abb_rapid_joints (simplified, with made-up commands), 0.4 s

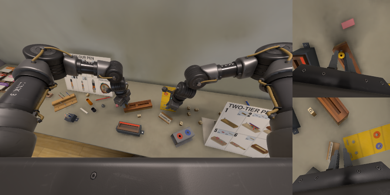R joints 93 30 -114 119 -54 -16 -80, 460 -143 98, 15 23 -96, 96 -28 8, 14. L joints 90 19 -112 102 -69 -4 54, 486 148 72, 0 0 -100, 89 -46 0, 19. Torso joints 772. Base. Head 0 54. Camera 124 0 659, 59 0 -81, 0 -100 0
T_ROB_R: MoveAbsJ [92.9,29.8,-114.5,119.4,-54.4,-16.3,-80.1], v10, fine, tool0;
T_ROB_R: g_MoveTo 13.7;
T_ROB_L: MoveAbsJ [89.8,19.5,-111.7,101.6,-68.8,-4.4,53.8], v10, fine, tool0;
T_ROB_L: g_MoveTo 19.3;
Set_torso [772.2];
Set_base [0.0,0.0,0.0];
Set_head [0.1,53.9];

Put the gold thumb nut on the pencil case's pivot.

T_ROB_L: MoveAbsJ [88.6,19.5,-112.2,100.5,-68.0,-5.4,52.7], v30, fine, tool0;
T_ROB_L: g_MoveTo 0.0;
